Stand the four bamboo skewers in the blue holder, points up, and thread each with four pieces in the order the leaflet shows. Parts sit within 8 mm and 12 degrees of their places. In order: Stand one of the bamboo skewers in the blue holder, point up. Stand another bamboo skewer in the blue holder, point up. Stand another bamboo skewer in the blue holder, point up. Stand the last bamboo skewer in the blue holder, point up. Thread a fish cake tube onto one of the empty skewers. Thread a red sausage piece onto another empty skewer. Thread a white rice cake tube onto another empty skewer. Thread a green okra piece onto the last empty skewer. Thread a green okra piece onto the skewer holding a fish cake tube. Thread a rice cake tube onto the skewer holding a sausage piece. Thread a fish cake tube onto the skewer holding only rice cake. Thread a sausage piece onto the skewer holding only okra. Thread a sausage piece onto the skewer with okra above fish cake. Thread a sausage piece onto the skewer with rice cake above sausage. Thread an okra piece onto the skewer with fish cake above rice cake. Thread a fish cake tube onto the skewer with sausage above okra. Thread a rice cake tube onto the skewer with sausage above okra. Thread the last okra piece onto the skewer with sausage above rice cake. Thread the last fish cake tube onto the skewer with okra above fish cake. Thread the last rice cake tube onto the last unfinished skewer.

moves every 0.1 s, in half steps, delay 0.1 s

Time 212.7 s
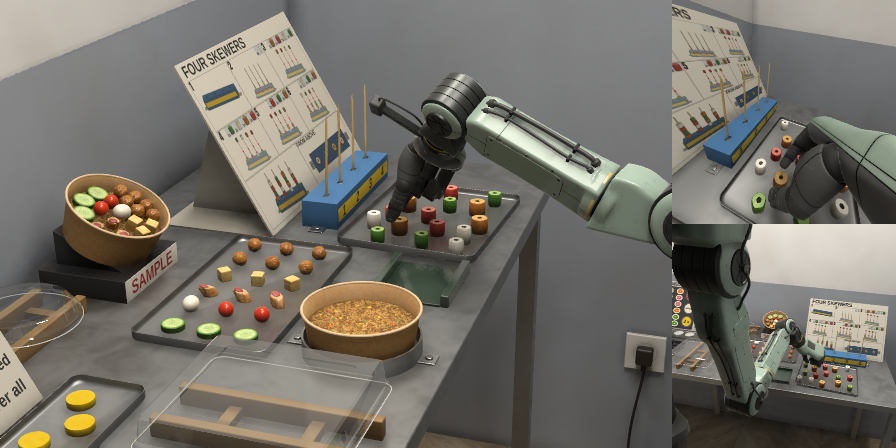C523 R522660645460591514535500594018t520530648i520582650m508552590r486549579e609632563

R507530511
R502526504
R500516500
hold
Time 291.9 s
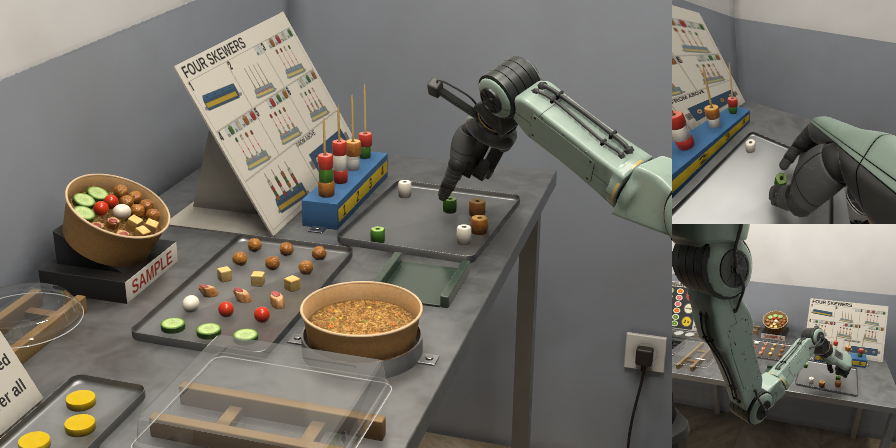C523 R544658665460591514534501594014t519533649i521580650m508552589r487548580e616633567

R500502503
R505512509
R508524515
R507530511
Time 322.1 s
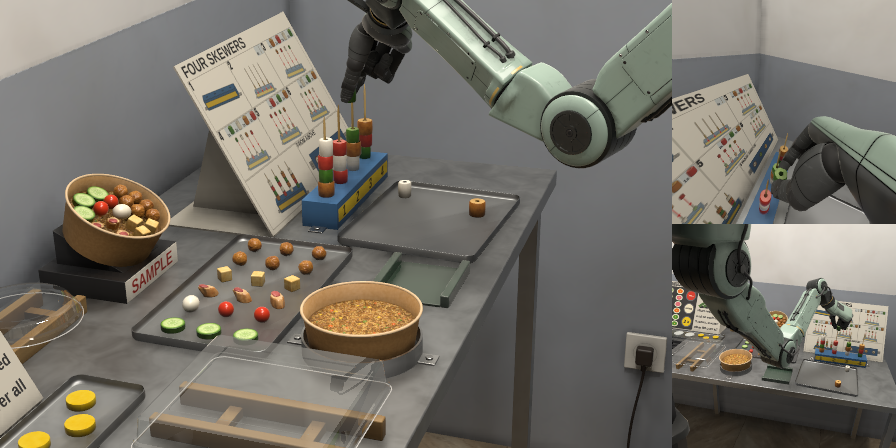C523 R503621678460591514534501594005t519540649i521574650m508554575r487552568e578609592

R486514504
R496526502
R500538500
R501550498
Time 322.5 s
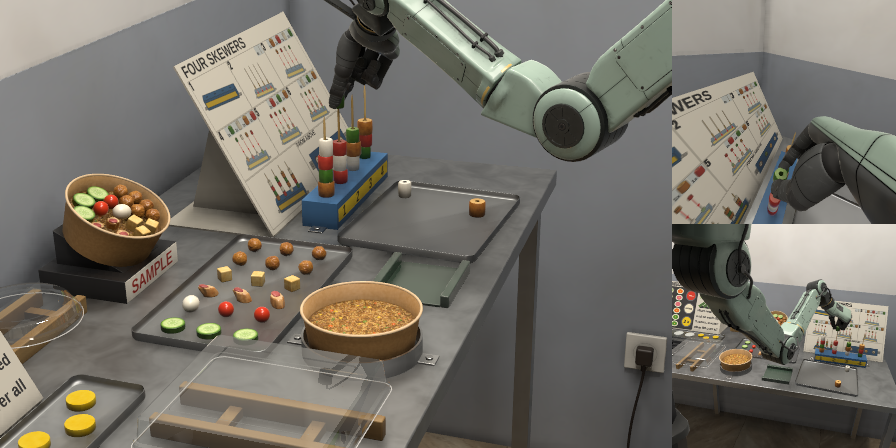C523 R500627678460591514534501594005t519540649i521574650m508554575r487552568e579610591

R501558498
R501548498
R503530500
R502512501
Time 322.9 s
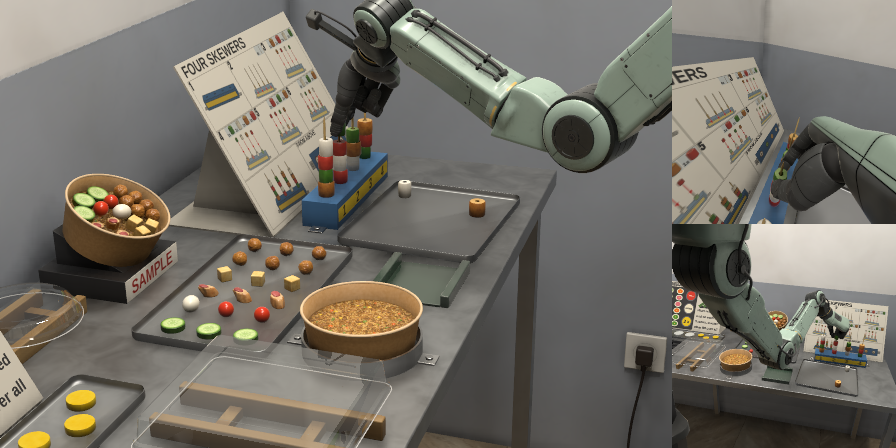C523 R500637678460591514534501594005t519540649i521574650m508554575r487552568e581612589

R500504500
hold
hold
Rt502511497i501490497
R500502500t501504499i501497499
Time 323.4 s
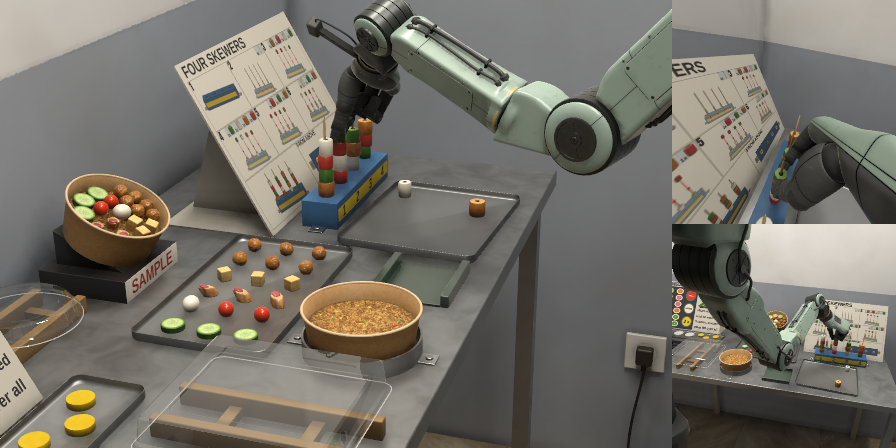C523 R500638678460591514534500594005t519540649i521574650m508554575r487552568e581612589

Rt500499500i500501500
hold
Rt500499500
Rt500499500i500501500
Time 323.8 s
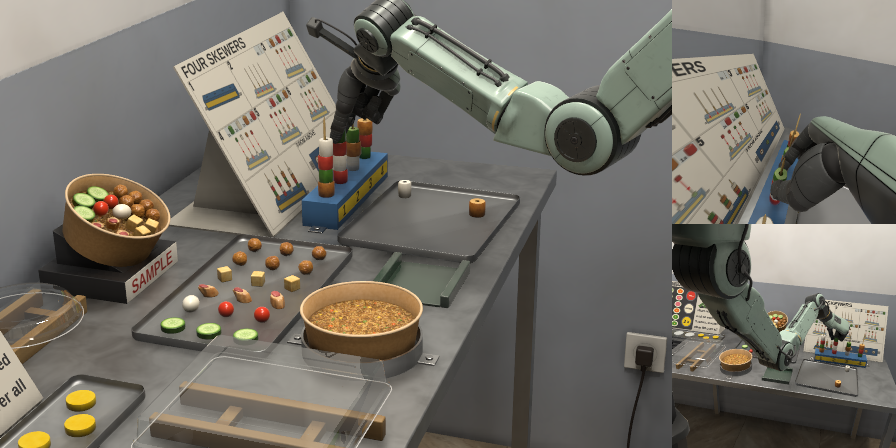C523 R500638678460591514534500594007t520539649i521576650m508554575r487552568e581612589

Rt500497500i499503500
R504496498t500491500i499507500m500498503r500498503
R518484494t500492500m500499505r500497507
R537478487t500495500i500503500m500499509r500497508
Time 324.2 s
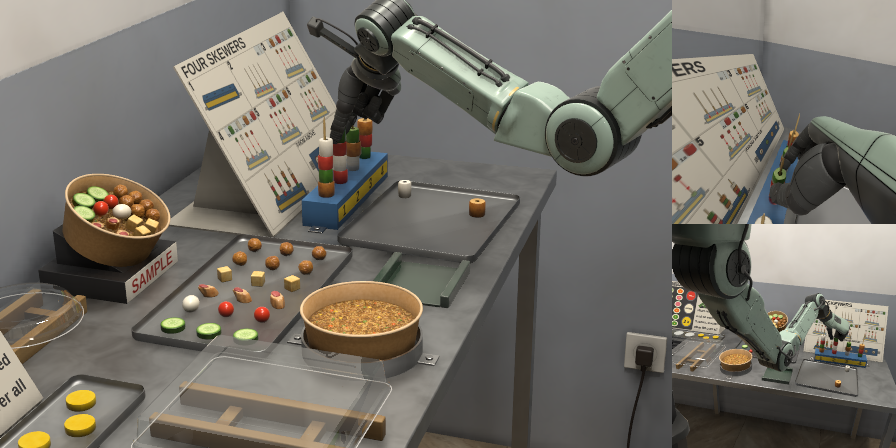C523 R502636678460591514534500594017t519531649i520582650m508552578r487550571e582613589

R561494480m500500510r500499507
R577516476m500500505r500500505
R583534475m500500503
R584542474m500500503r500500502
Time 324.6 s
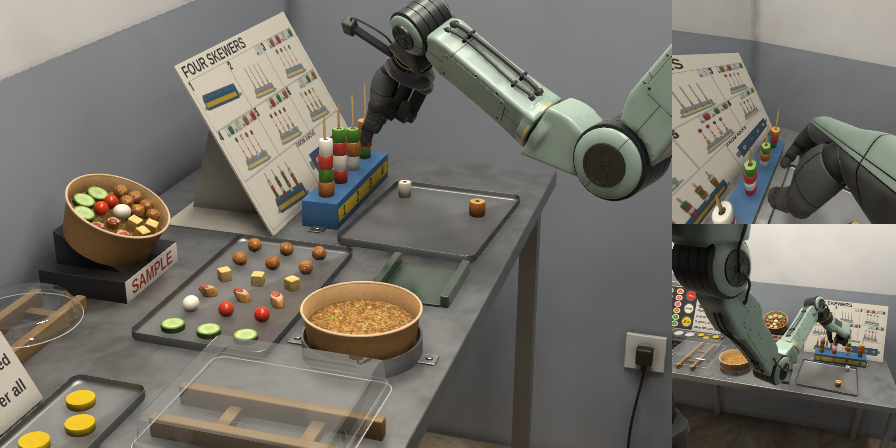C523 R518639673460590514534500594019t519530649i520583650m508552587r487549579e594622582

R584544474
R584546474
R584546474
R583544472
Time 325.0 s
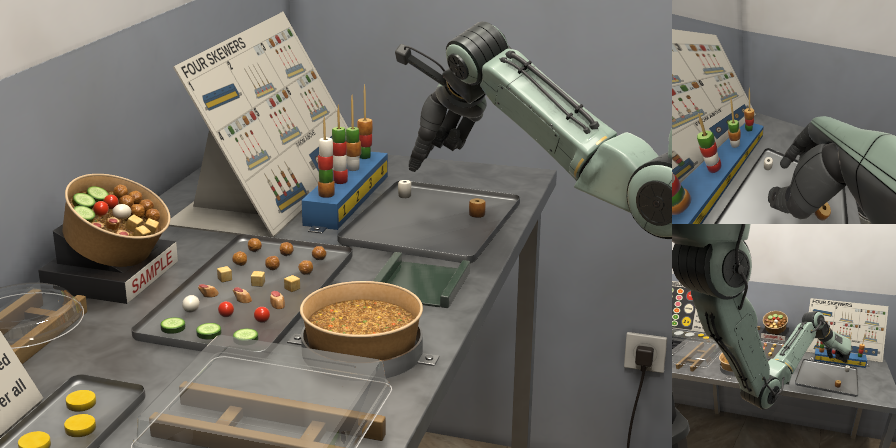C523 R537649667460590514534500594019t519530649i520583650m508552589r487549579e609631572

R577540476
R570538478
R551528485
R532516490
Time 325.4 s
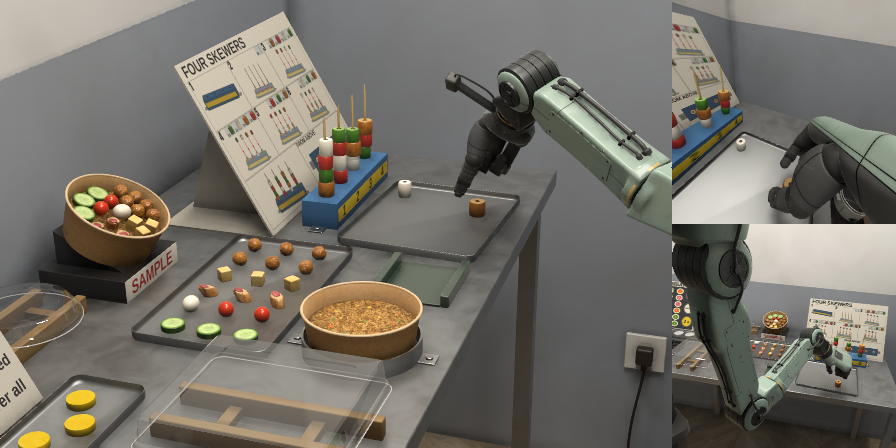C523 R553657662460590514534500594019t519530649i520583650m508552589r487549579e621635562

R515508494
R507506498
hold
hold
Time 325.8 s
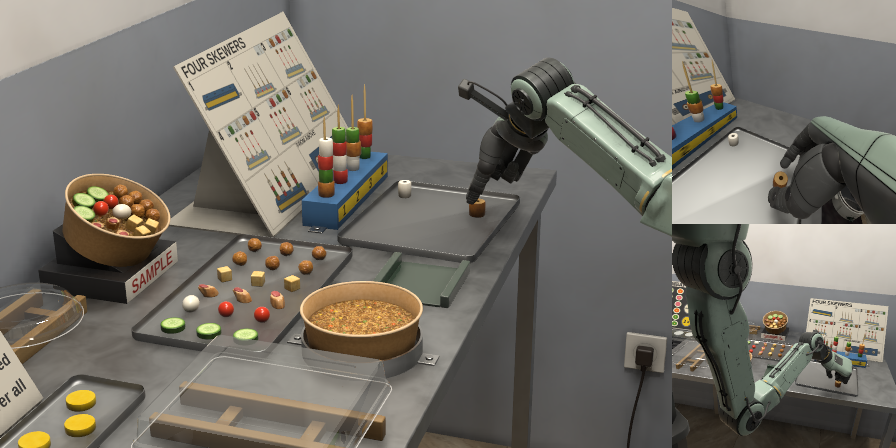C523 R554658661460591514534500594019t519530649i520583650m508552589r487549579e623635560

R502500501
R504512508
R507524514
R507530511
R505528504
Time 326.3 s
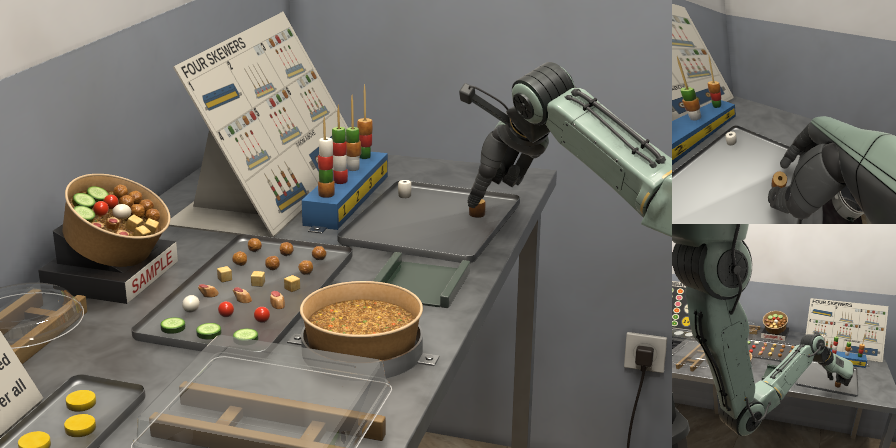C523 R555661663460591514534501594019t519530649i520583650m508552589r487549579e623635560

R500516500
hold
R500500500
hold
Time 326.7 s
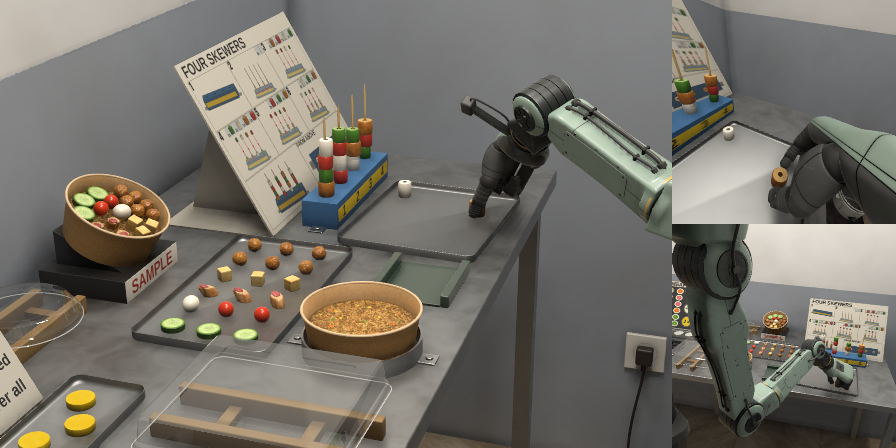C523 R555665663460591514534501594019t519530649i520583650m508552589r487549579e624635560

Rt500502500i500498500
R500500500t500506500i500495500
R500502500
Rt500505500i500495500
Rt500504500i500495500
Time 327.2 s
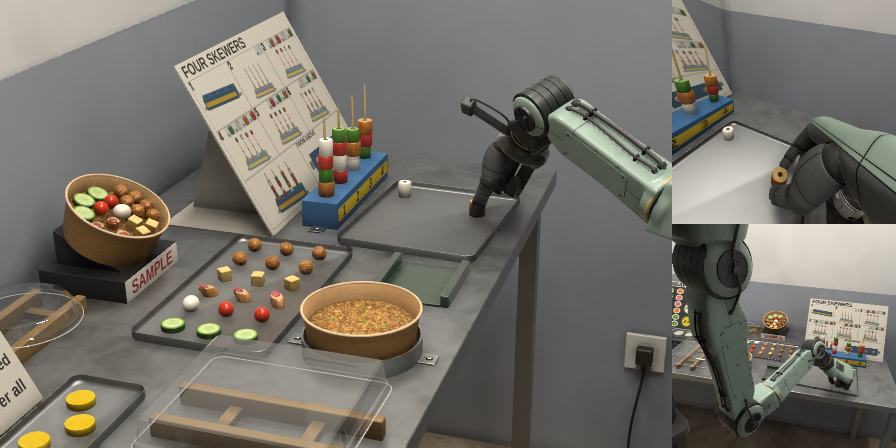C523 R555665663460591514534500594012t519535649i520579650m508552589r487549579e624635560

Rt500501500i500499500
R500496500t501506498i501494498m500500499r500500499
R500478500t501512496i502488496m500500496r500500496
R496454502t501515495i502485495
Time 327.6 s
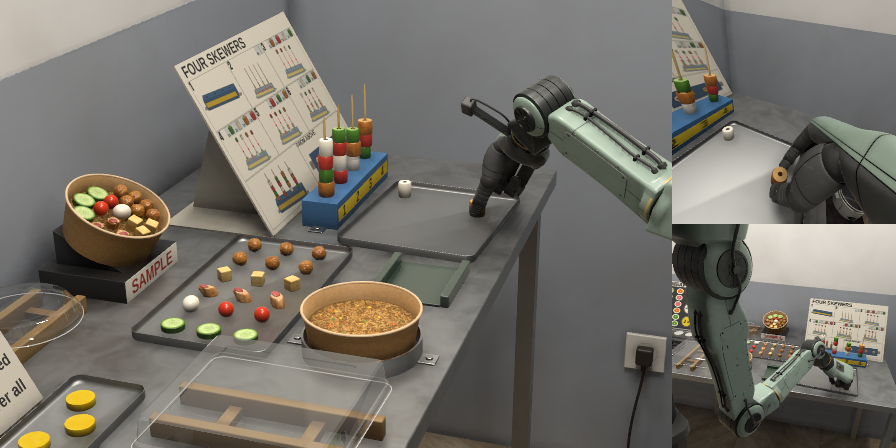C523 R555664663460591514534501594009t520536649i521577650m508552589r487549579e623635560

R485434508m500500496r500500496
R475422518i502486496m500500496r500500497
R459424528m500500496r500500497
R444434539m500500496r500501497
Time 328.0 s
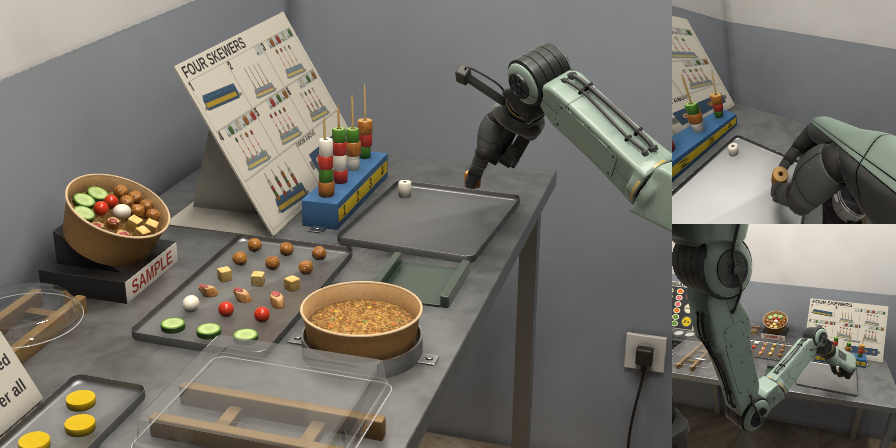C523 R551649666460590515535500594008t519537648i521576650m508552583r487549574e616633569

R435442544
R433446546t503513497m500500496r500501497
R432448548
R430448546m500501497r500501497
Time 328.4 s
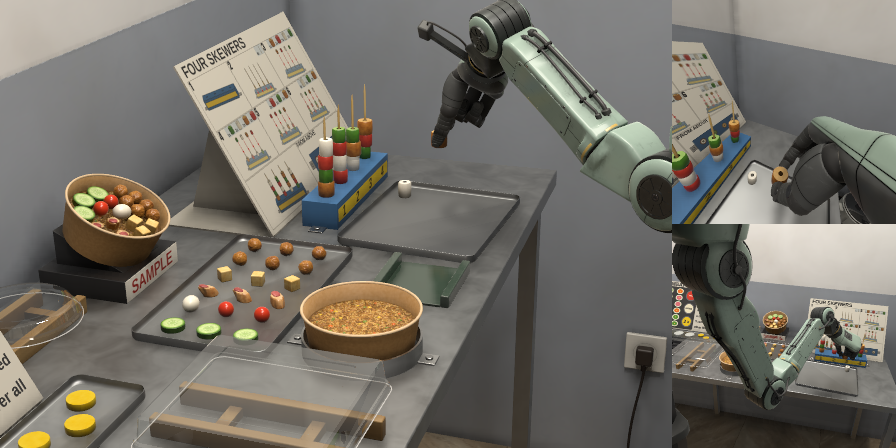C523 R535635677460591514534501594008t519537648i521576650m509552578r487550570e602625583

R430448546
R433450546
R433456543
R435462537
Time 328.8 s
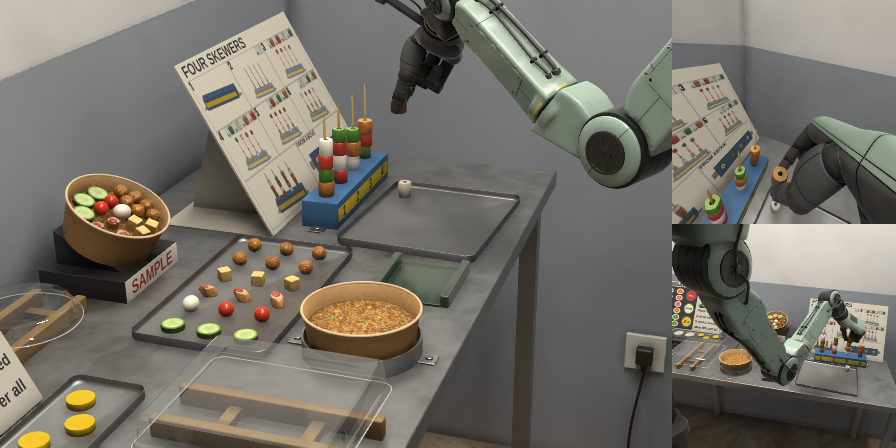C523 R521625687460591514534501594008t519537648i521576650m509553577r487551568e588613595

R453476526
R472490515
R484498507
R492498504
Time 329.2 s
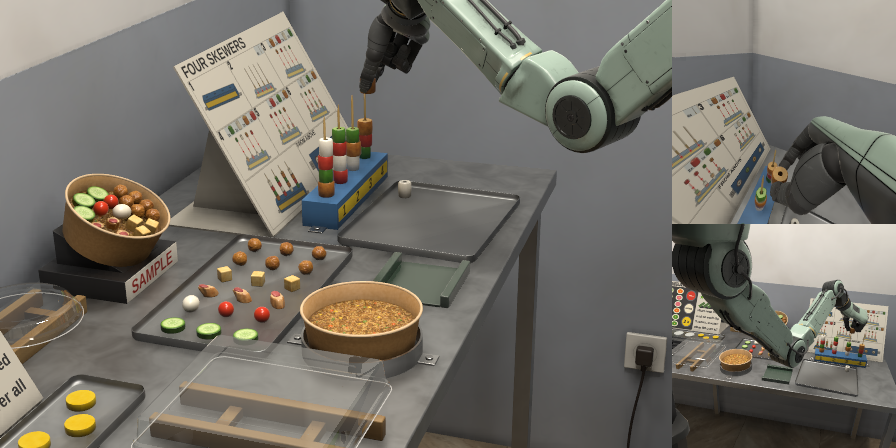C523 R511621692460591514534501594008t520537648i521576650m509553577r487551568e582607599

R496498502
hold
hold
R500500500
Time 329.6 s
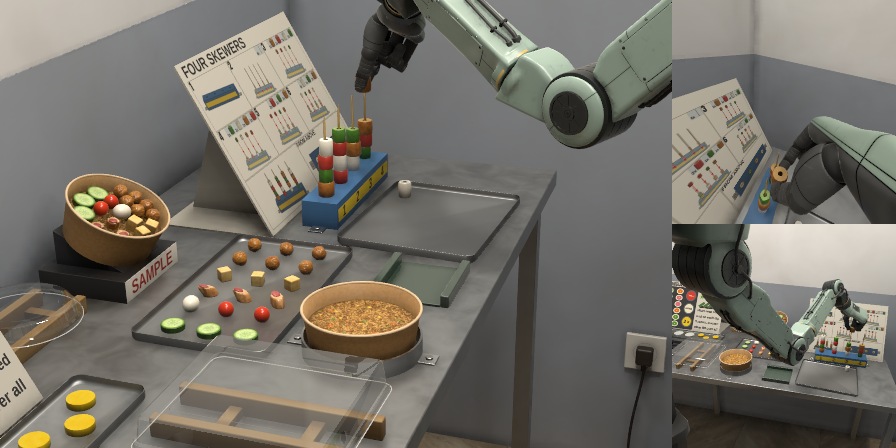C523 R511620692460591514534500594008t520537648i521576650m509553577r487551568e582607599

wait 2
R485500506
R471502510
R478508508
R489516504
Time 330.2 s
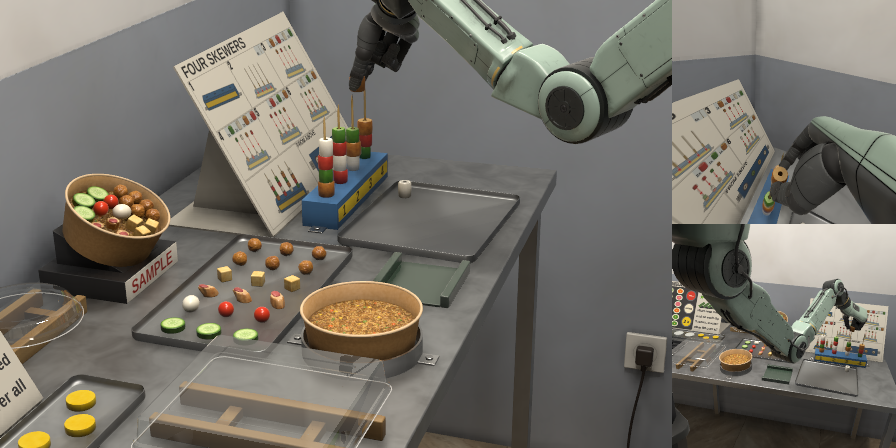C523 R507621693460591514534501594008t520537648i521576650m509553577r487551568e580604600

R497526500
R501538498
R503550500
R500556500
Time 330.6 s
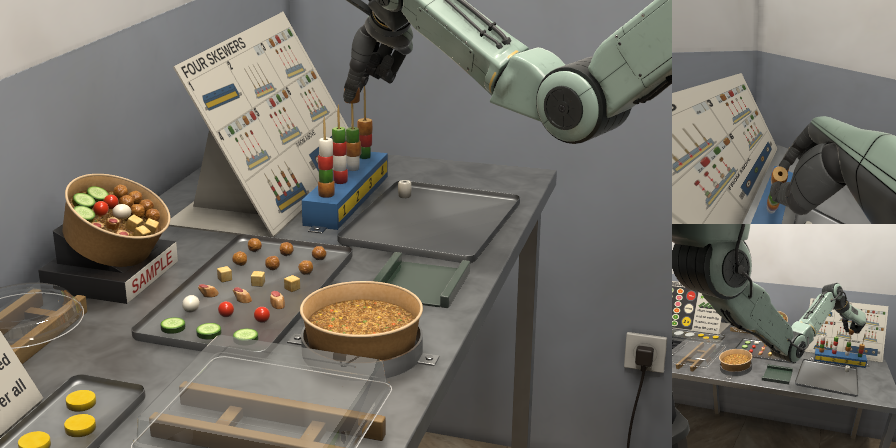C523 R506628694460591514534501594008t520537648i521576650m509553577r487551568e581606599

R500546500
R501528498
R501512498
hold
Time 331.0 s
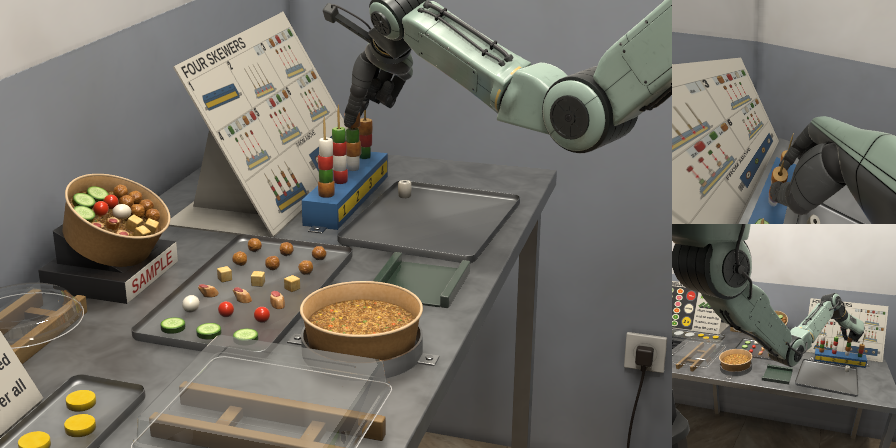C523 R506637693460591514534500594008t520537648i521576650m509553577r487551568e582608597

hold
R500502500t501507498i501493498
Rt500501500i500499500
Rt500499500i500501500
hold
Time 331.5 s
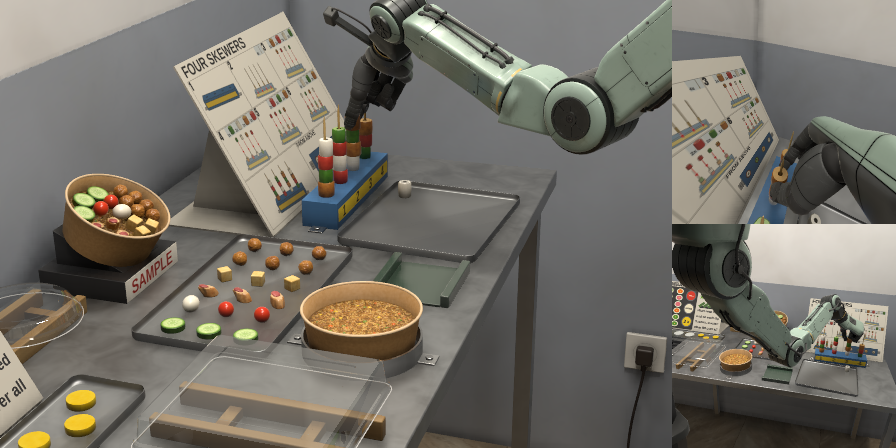C523 R506637693460591514534500594012t519535649i521578650m509553577r487551568e582608597

Rt500499500i500501500
hold
Rt500498500i499502500
R503498500t501497500
R514488496t501498500i500501500
R527482489t500498500m500499506r500498505
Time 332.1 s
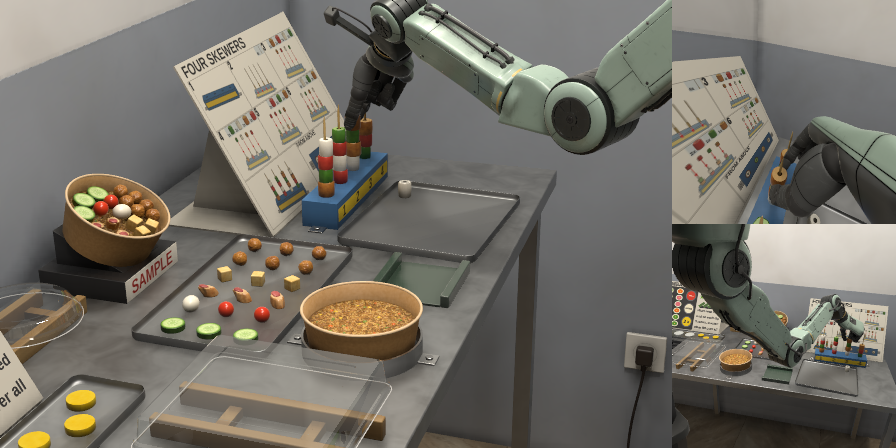C523 R507636693460591514534501594015t520532649i520580650m509553577r487551568e583609597

R541504482i500501500m500498508r500497507
R548534477m500499507r500498508
R548558477r500500506
R543570479m499500503r500500504
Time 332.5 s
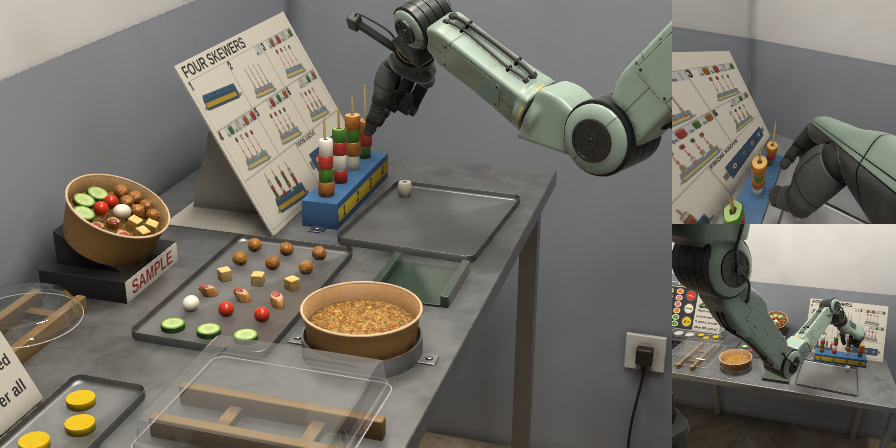C523 R519644688460591514534500594016t520532649i520581650m509552585r487548577e591617591

R541570479r500500503
R537562481m500500503
R526546485m500500503
R515528492m500501502
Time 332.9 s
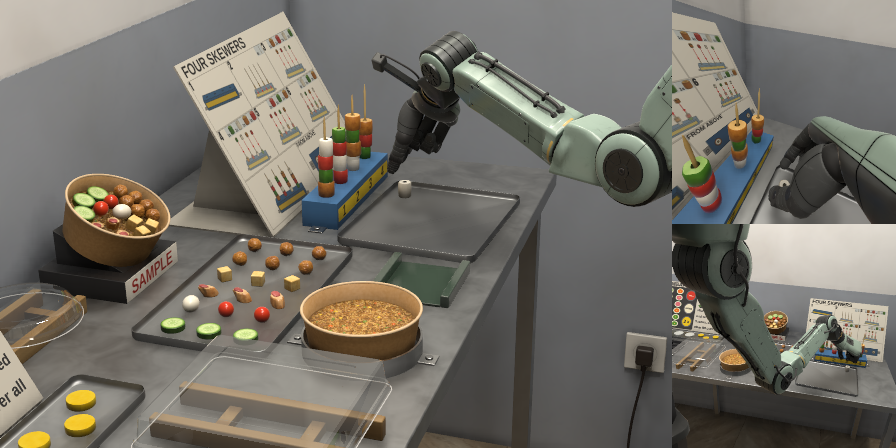C523 R525655684460591514534501594016t519531649i520581650m508551588r487548580e599623585

R508514496m500501502
R504508498
hold
hold
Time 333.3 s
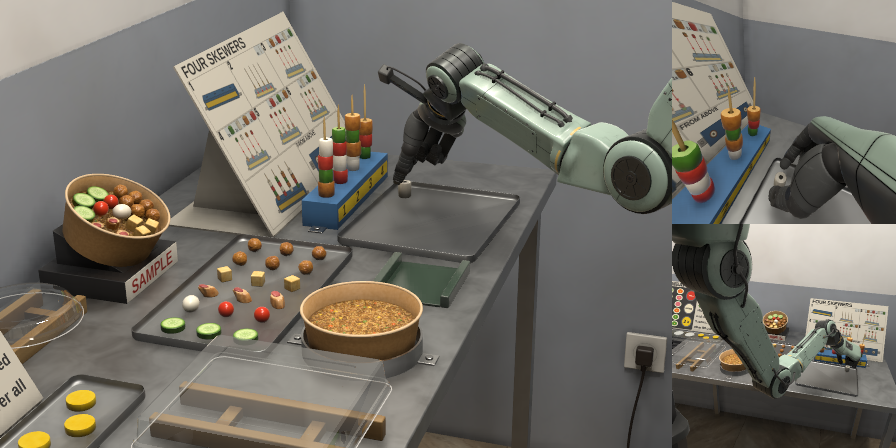C523 R526657684460591514534500594016t519531649i520581650m508552590r487548580e600624584

R505512507
R508526515
R507530511
R503526503
R501518498
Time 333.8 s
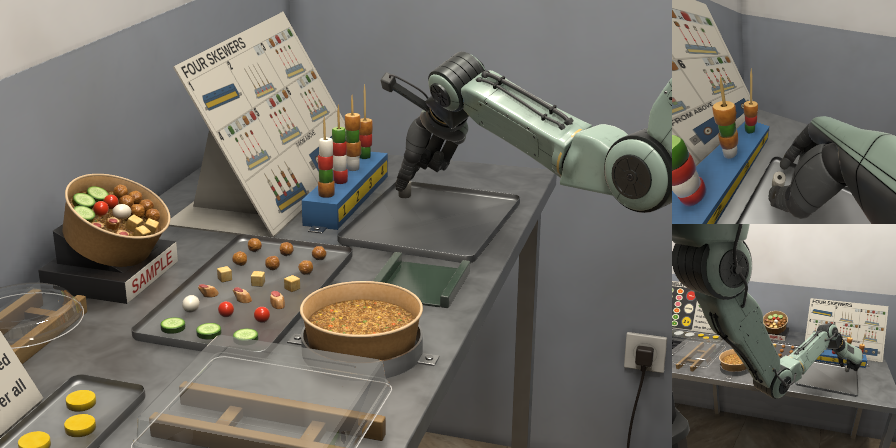C523 R528664686460591514534501594016t519531649i520581650m508552590r487548580e601624584

hold
hold
Rt500501500i500498500
R500502500t500505500i500495500
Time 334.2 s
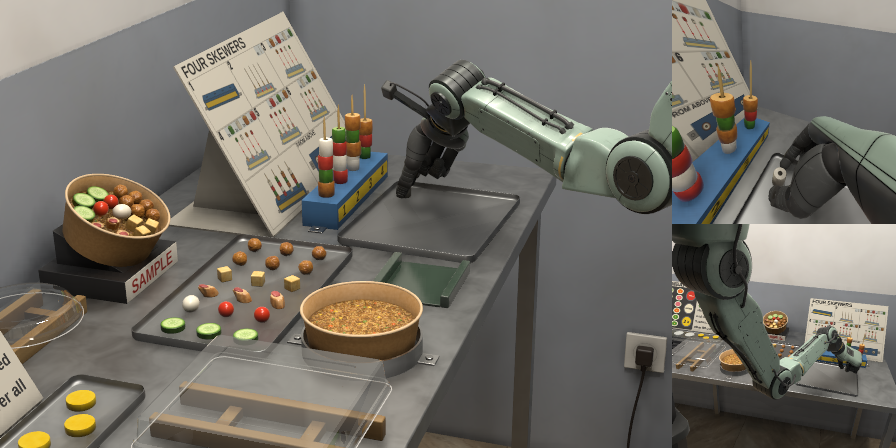C523 R528664686460591514534500594016t520532649i520581650m508552590r487548580e601624584

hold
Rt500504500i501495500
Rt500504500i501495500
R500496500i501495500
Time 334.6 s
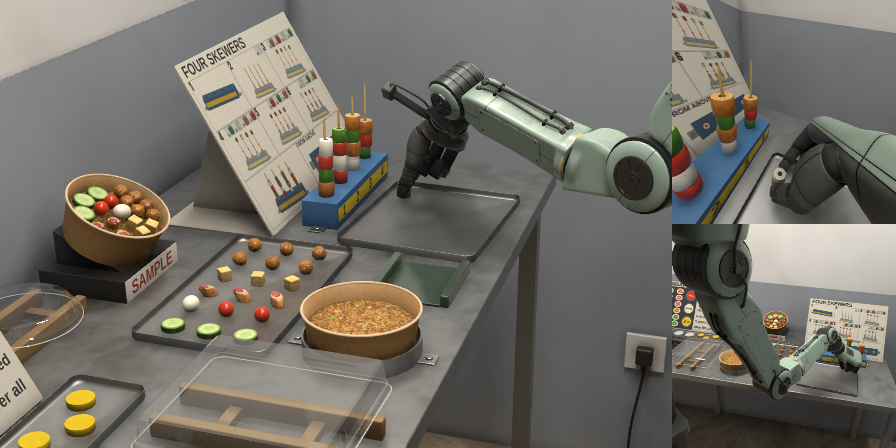C523 R528664686460591514534500594008t520537649i521575651m508552590r487548580e601624584

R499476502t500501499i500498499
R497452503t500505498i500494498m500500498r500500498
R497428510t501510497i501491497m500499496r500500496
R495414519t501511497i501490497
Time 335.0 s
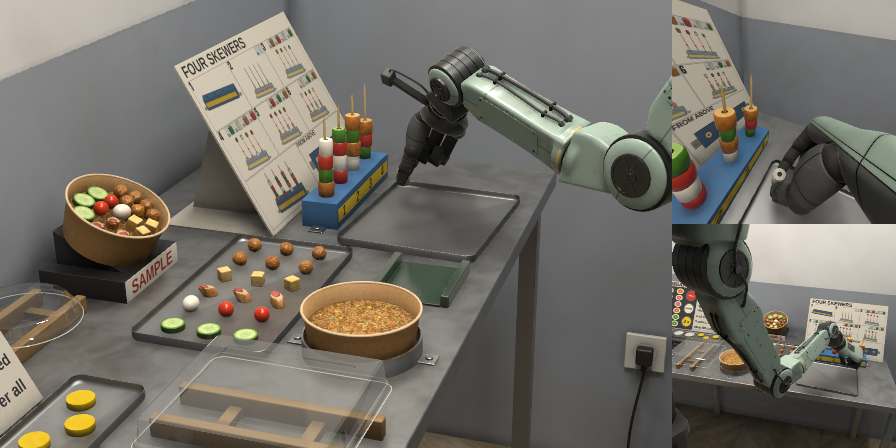C523 R527652687460590514534500594004t520539648i521572649m508552587r487548577e599623586

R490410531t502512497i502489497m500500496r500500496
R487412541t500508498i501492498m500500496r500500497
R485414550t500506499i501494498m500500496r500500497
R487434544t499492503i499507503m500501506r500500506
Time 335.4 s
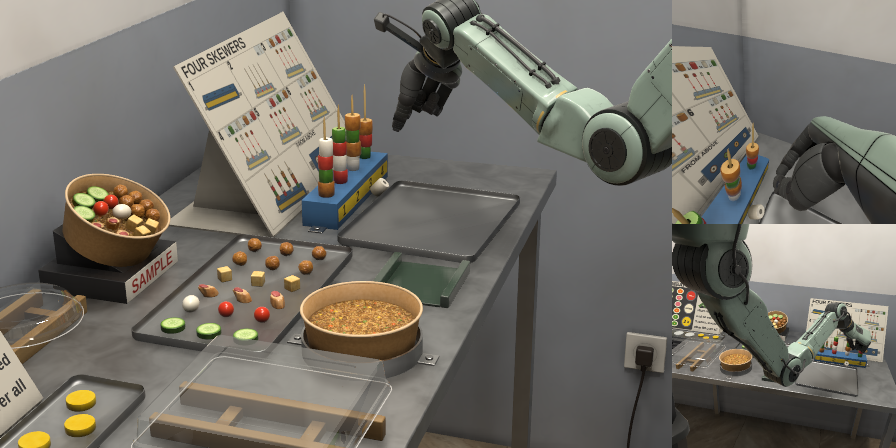C523 R524635696460591514534500594000t520548646i523563647m508552583r487548573e593615596

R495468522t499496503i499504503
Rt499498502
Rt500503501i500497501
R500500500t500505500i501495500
